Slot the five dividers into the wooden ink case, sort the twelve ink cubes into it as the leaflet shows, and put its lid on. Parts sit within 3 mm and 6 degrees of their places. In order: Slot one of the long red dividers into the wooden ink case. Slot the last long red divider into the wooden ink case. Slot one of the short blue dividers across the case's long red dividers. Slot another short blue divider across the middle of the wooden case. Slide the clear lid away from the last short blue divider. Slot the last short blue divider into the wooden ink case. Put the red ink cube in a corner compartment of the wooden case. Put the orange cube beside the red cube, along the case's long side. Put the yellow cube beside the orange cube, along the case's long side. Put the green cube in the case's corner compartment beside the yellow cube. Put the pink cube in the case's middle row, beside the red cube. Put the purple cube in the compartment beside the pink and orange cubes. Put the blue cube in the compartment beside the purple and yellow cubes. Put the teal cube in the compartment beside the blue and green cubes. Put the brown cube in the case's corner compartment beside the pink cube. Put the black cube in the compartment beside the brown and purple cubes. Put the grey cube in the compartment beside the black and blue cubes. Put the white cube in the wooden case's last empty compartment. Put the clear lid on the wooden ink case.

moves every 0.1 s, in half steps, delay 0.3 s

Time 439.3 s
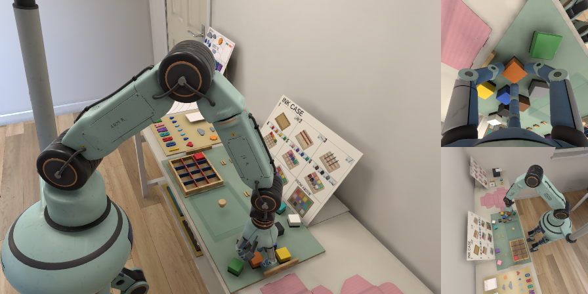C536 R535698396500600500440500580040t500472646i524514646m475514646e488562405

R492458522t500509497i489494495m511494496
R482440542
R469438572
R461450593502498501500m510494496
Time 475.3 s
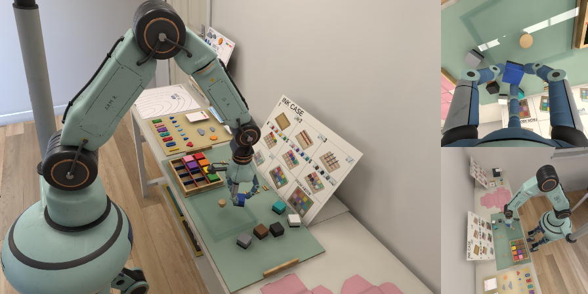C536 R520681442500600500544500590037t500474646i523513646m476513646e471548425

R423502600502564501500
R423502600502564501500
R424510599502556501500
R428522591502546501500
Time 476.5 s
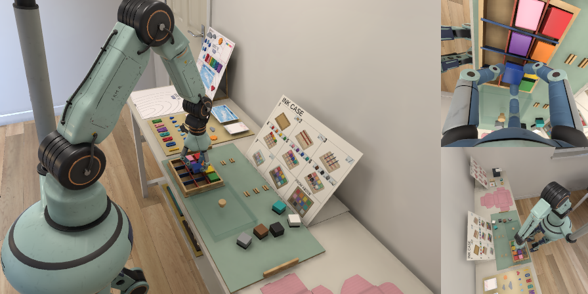C536 R486689486499600500598500519037t500474646i523513646m476513646e459551450

R500528497
R500524500
R500518500
R500512500t500506498i492495497m509496497
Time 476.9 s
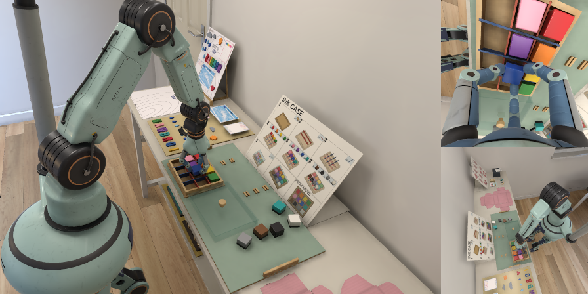C536 R486693486502600506598497521037t500474646i522513646m476513646e460552451

Rt500502499i497498499m503499499
Rt500499500i501501500m499501500
Rt500497500i503502500m497502500
Rt500496500i503502500m497502500
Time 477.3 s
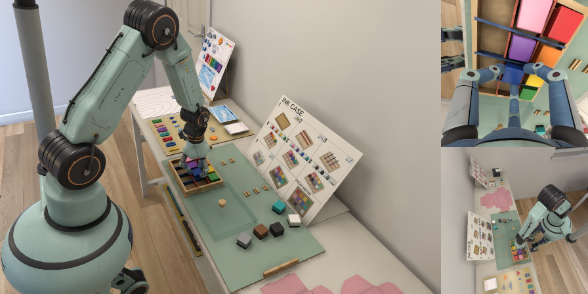C536 R486696486502600506598497521038t500473646i523513646m476513646e462554453

hold
Rm499500500
Rt500499500
hold
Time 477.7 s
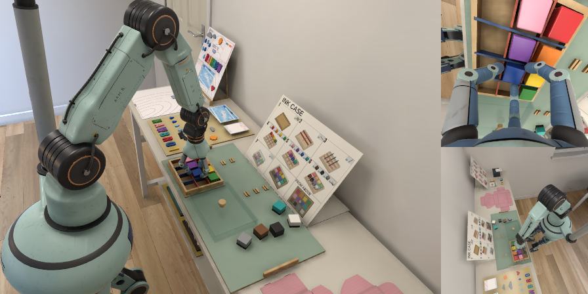C536 R486696486502600506598497521045t500470647i526515646m473515646e461554453

R500498500
R500496500
R500492500i501500500
R503488500t500498500i502501500m499501500
R518478492500498500500
R541472480500496500500i502501500
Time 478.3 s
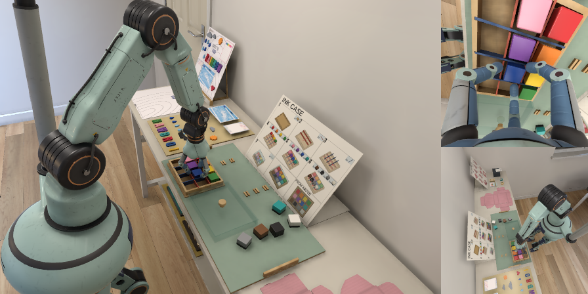C536 R485695486502600506598497521046t500469647i526515646m472515646e461553452

R573482462498492499500m499501500
R603494449497490500500
R617500443497486500500
R621500441497484500500
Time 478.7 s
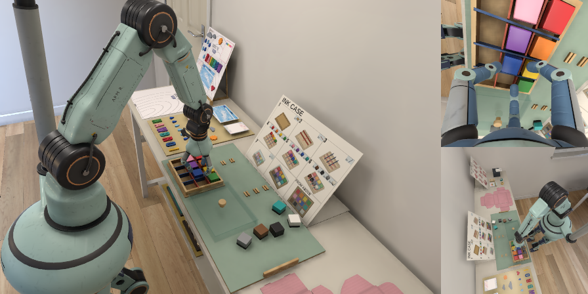C536 R492691483502600506597497523050t500467647i528516646m472516646e463551447

R618500441496484499500
R618500441496484499500
R617500443496484499500
R618500444496484499500
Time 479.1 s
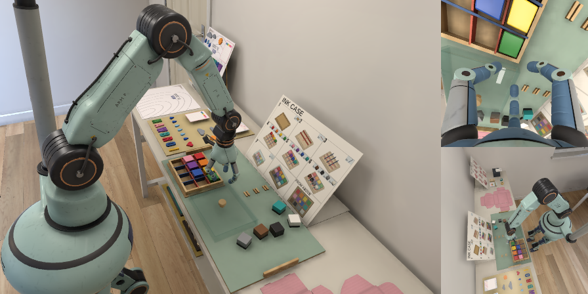C536 R517690471500600504594498533051t500467647i529517646m471516646e475557440

R617500443496486499500
R612502444496488499500
R585514457497492500500
R555526474498496499500
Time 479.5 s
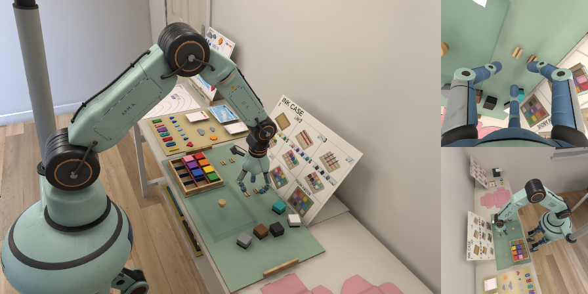C536 R542690458499600502590500544051t500467647i529517646m471516646e486566434

R526520488
hold
hold
hold
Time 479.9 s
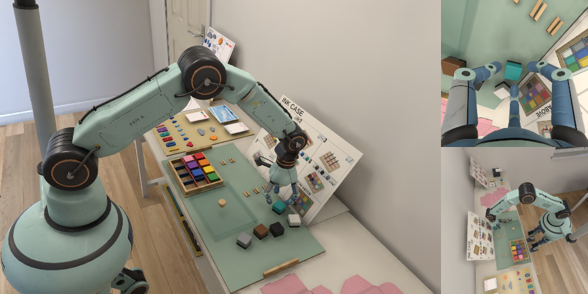C536 R559694450499600501587501549051t500467647i529517646m471517646e494576431

R499508502500498500500
R499514502
R500516503500498500500
R502514501t500505500i496498500m504498500
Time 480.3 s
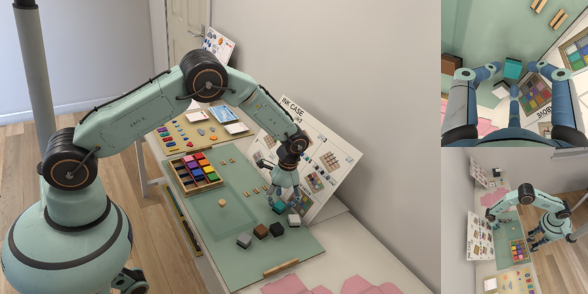C536 R559694450500600501587500549051t500467647i529517646m471517646e494576431

R500510500
R500506500t500505500i496498500m504498500
R500504500t500505500i496498500m504498500
Rt500499500i496498500m499500500
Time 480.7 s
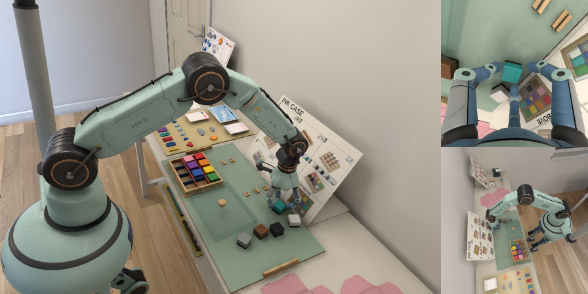C536 R559698450499600500586500550047t500469647i527516646m472516646e495578432

Rt500499500i496497500m499501500
R500500500t500503499i498499499m503498499
R500492500t500507498i494496497m508496497
R496482502t500510497i490494496m512493496
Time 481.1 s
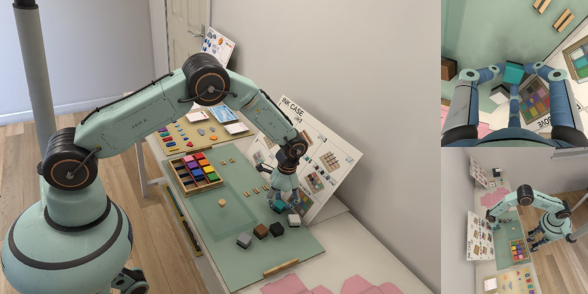C536 R559698450500600501586500550041t500471647i523514647m474515647e495578432

R479464508500504500500i491494496m510494496
R457448516500508500500t500506498i493496497m508496497
R429448526500512500500m508496498
R405460536500514500500t500507498i492496497
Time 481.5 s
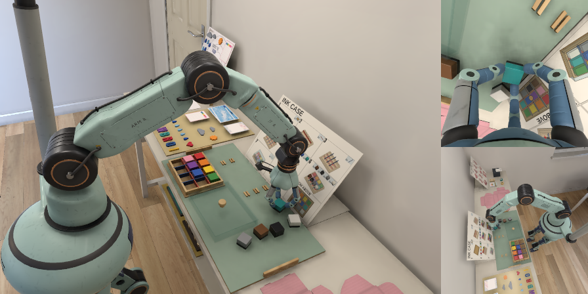C536 R558696450500600501587500550038t500473646i523513646m476514646e494577432

R394478540499516502500i491495497m509495497
R391490543499516502500t500508497i490494496m511494496
R391498543500516503500t500508497
R389500541502516501500m512494496
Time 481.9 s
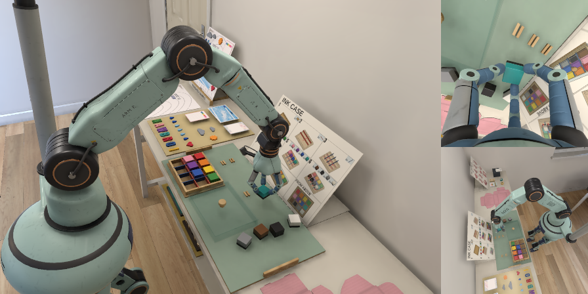C536 R538685458500600500592500540038t500474646i523513646m476514646e481560434

R388500543502518501500i489494496
R389500541500516503500
R392502541499514502500
R399504539500512500500
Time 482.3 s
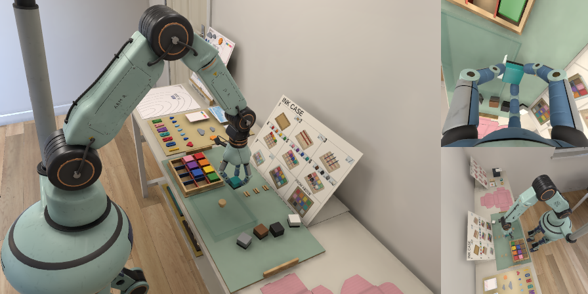C536 R514685467501600500596499528037t500474646i523513646m476514646e469552439

R424516529502508501500
R453526517
R482520508500502503500
hold
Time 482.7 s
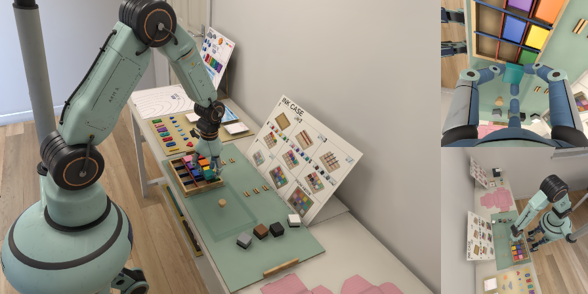C536 R493686475501600500598499520037t500474646i523513646m476514646e461548444

R500500500
hold
R500502500503500500500
R498512499510500498500
